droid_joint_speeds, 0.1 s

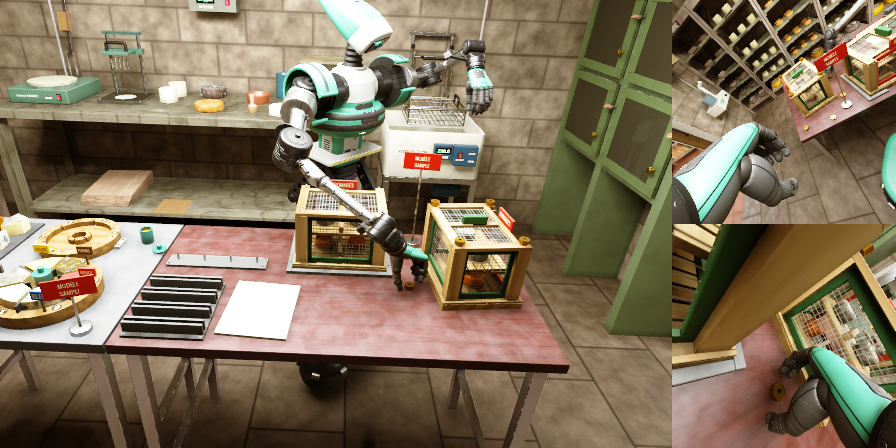R joints 69 51 -92 65 127 -48 -97, 543 -277 24, 21 -2 -98, 10 99 0, 60, tips 15 10 124, 24 85 126, 6 84 126, -9 40 66, -21 39 59. L joints 118 104 -84 132 110 -79 -5, 323 306 384, 0 0 -100, -79 61 0, 32, tips 15 -24 124, 21 -70 125, 4 -70 125, -13 -71 122, -28 -73 109. Torso joints 323. Base. Camera 1138 -1185 766, -62 63 -47, 70 71 3

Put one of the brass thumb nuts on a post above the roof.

[-0.02, -0.02, 0.01, -0.04, 0.01, -0.01, -0.03, 0.51, 0.000, 0.000, 0.000, 0.000, 0.000, 0.000, 0.000, -0.012, 0.000, 0.000, 0.000, 0.000, 0.000, 0.000, 0.000, 0.00, 0.00, 0.00, 0.00, 0.00, 0.00, 0.00, 0.67, 0.000, 0.000, 0.000, 0.000, 0.000, 0.000, 0.000, 0.000, 0.000, 0.000, 0.000, 0.000, 0.000, 0.000, 0.000, 0.000, 0.000, 0.000, 0.00]
